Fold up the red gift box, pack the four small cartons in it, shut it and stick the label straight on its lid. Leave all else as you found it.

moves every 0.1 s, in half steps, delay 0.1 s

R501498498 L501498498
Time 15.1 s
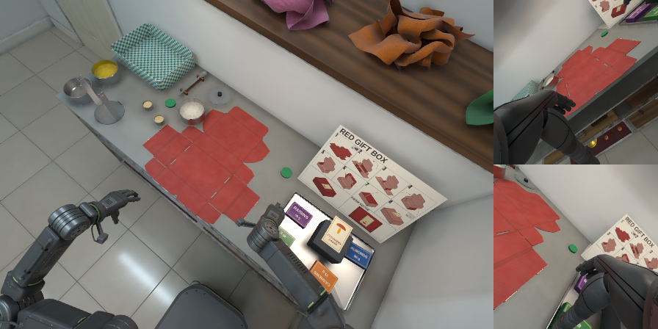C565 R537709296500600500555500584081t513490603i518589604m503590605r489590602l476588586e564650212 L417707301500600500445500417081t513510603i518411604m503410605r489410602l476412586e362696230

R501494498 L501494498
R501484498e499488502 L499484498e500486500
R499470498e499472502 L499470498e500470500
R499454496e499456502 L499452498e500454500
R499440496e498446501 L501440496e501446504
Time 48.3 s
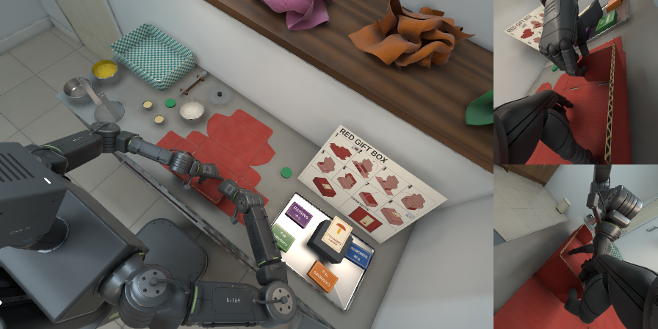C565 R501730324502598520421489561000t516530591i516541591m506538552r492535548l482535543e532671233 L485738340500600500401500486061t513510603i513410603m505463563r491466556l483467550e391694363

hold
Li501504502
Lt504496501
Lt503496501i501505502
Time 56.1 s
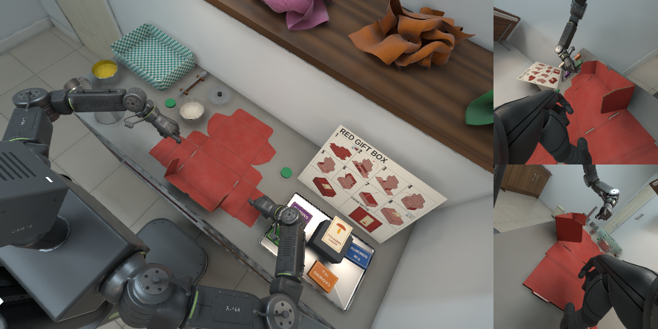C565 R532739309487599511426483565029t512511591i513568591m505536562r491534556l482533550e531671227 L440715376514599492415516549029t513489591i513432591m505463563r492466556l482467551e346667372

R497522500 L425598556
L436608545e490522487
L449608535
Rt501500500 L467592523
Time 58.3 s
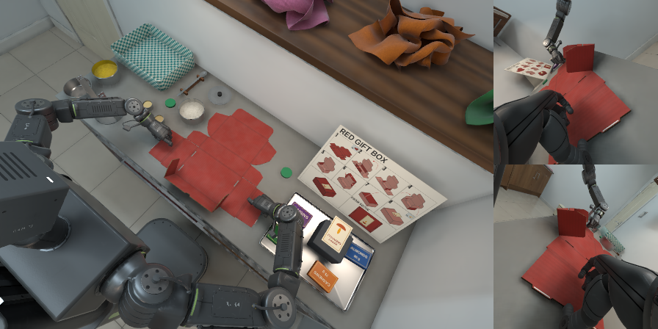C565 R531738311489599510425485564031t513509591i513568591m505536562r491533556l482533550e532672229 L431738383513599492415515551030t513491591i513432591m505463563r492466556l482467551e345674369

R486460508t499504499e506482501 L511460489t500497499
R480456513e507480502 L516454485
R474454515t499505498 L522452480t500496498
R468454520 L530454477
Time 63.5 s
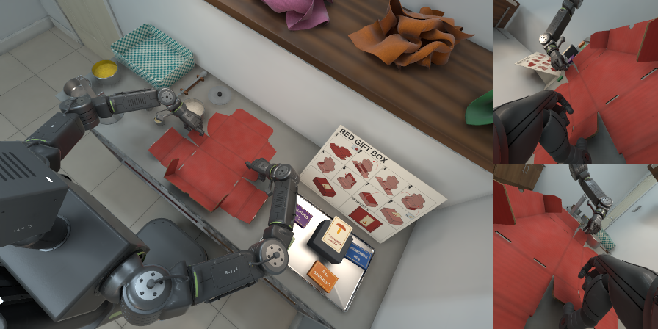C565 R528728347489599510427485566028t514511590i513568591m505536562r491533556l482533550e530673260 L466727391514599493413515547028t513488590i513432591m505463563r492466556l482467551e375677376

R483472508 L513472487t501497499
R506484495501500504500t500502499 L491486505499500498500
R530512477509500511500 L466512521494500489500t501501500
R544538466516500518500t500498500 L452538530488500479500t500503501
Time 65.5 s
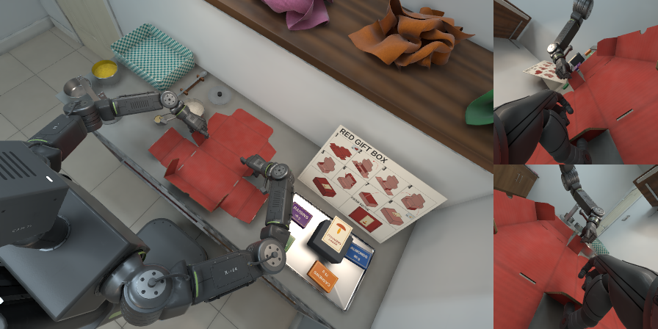C565 R519727353482597517429475565028t513511591i513568591m505536562r491533556l482533550e528675262 L474726385522597488415525546029t513489591i513432591m505463563r492466556l482467551e378679375

R429498548502500503500 L568498447498500497500
R438512541509500508500 L558512454495500491500
R460532524511500511500 L538532470492500486500
R479544509513500513500 L518542484492500483500t500499500
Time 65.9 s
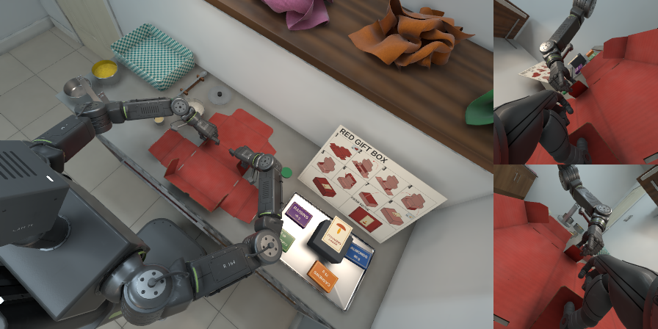C565 R509729360477595520430470564028t513511590i513568591m505536562r491533556l482533550e525678267 L485729377526595485416530546029t513489591i513432591m505463563r492466556l482467551e386682373

R491546502510500510500e479532509 L503546495495500487500
R497540500508500507500e482524509 L498540497495500491500
R497530500e487516510 L499530498
R497520500e489510509 L500522497
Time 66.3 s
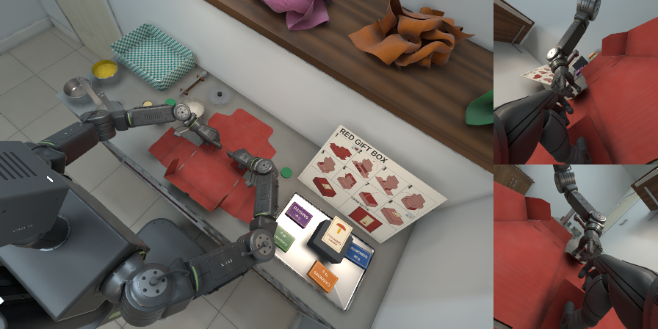C565 R508735361474594524431465563028t513512590i513568591m505536562r491533556l482533550e522683268 L485734377531593483418536545028t513488591i513432591m505463563r492466556l482467551e387687370

R499512498t499499500
R499502498 L500502497t500501499
R499486498499500498500 L497486500502500503500
R500468497495500494500 L496468501505500506500
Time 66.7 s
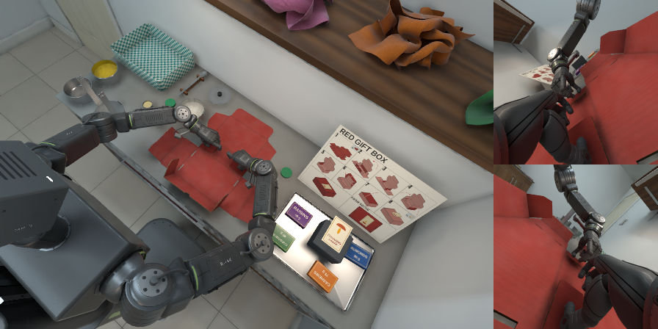C565 R508736361474594524431465563028t513511590i513568591m505536562r491533556l482533550e521683268 L486736377531594483418535545028t513488590i513432591m505463563r492466556l482467551e387688369

R505450494491500489500t500499500 L492450503507500512500t501501500e493460526
R513440490486500485500 L486440508511500517500e492448532
R527450479482500481500 L469450519513500523500e487444533
R541466471481500479500 L458466528514500525500
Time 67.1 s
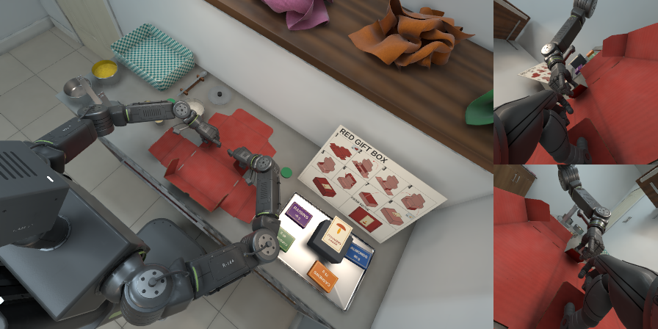C565 R510728359481597517428475565029t512510591i513568591m505536562r491533556l482533550e526677267 L483727378523597488415526546029t513489590i513432591m505463563r492466556l482467551e385680374

R535484473485500484500t501501500 L463484524510500520500
L478492514t499500500
hold
R500498497499500498500
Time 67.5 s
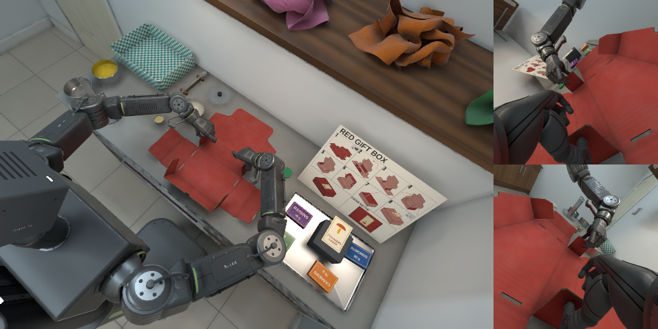C565 R515726356488599511427484566028t513511591i513568591m505536562r491533556l482533550e528673266 L479726382514599492413516547029t513489590i513432591m505463563r492466556l482467551e383676376

hold
hold
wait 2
R503500498502498499500t500502500i500497500 L499454493500496500500t500502501i500497501
R506500498502498496500t500505500i500495501 L501418482501490502500t500508507i499492508
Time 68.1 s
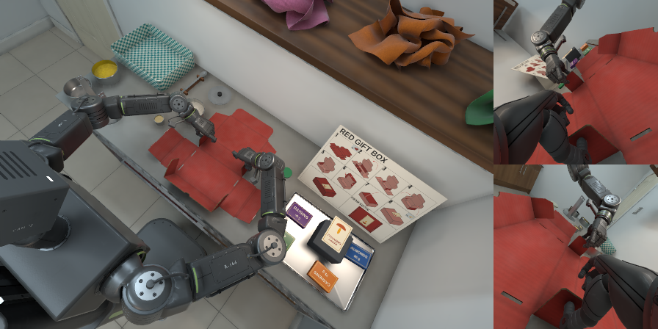C565 R515726356488599511427484567028t513511591i513568591m505536562r491533556l482533550e528673266 L479725382514599492413516547029t513489590i513432591m505463563r492466556l482467551e383676376

R510500497503496495500 L501418459502478506500t500511511i499487513
R510498497505496494500t500504500i500495500 L504450434502466509500t499515512i500487512
R513500497505496494500i501495500 L507482418502458509500t501514507i501489505
R512500499505498494500i501495500 L508500410502454509500i501493500
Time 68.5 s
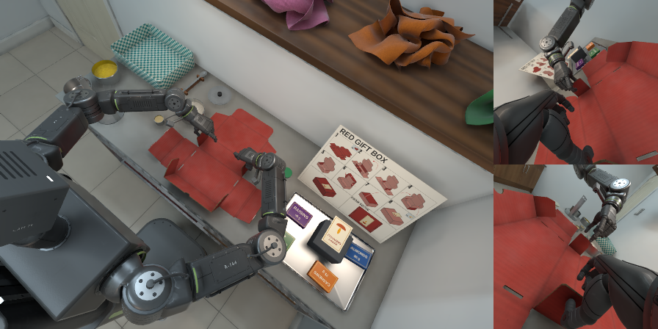C565 R517726356491599513425485564020t513516591i514561592m505536562r491533556l482533550e528673266 L479714373511599496406511532054t512505604i512415605m505463563r492466556l482467551e379670379

R512500499505498494500t500496500i501495500 L512516405502454509500t500505499
R512500499505498494500t500496500i501495500 L514534401502454509500
R513500497505496494500i500495500 L520556398499456508500
R513500497504496492500i500495500 L524576400499458508500t500501500
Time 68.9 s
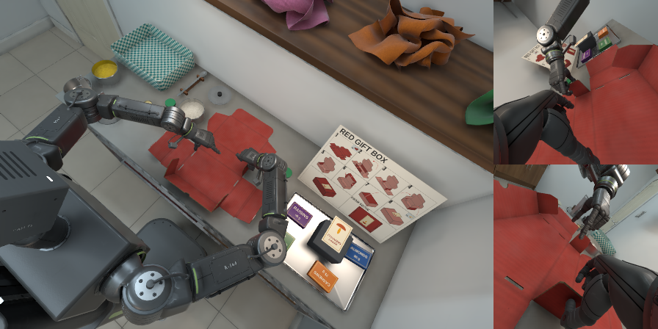C565 R519726356494599515424486563020t513514591i515556592m505536562r491533556l482533550e528673265 L481718360506600500401506510060t513510603i513411604m505463563r492466556l482467551e383674377

R512500499504496492500i500495500 L526590401499460508500
R512500499505496494500i501495500 L526592406501464507500e562576446
R512500499505496494500i501495500 L518582432501474504500
R512500499505496494500i501495500 L509566463
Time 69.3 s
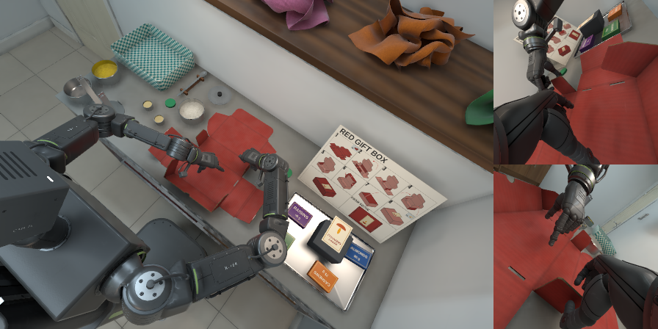C565 R522727356498598517422487561018t513513591i515550592m506536562r491533556l482533550e528673265 L485733344501600500401501488061t513511603i513411604m505463563r492466556l482467551e393686369

R510500500505498494500i500495500 L502542486
R510500500505498494500i500495500
Rt500503500i500498499
Rt501507499i501496497m500500499r500501498l500500499
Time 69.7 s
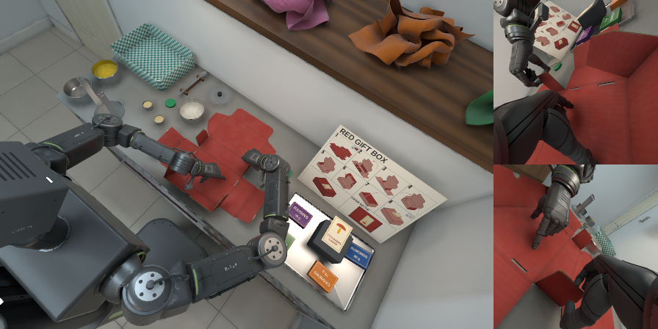C565 R524727356501598520420489559014t513513591i516544592m506536562r491533556l482533550e528673264 L486738340501600500401501484062t511512603i512411604m505463563r492466556l482467551e394689367

Rt500505500i500498500m499500500r500501500l500499500 L496512501t502498501
Rt501505500 L496512501500500500500t503498501i502500500
Rt501505500i500500501m500500501r500500501 Lt503497501
Rt501505500
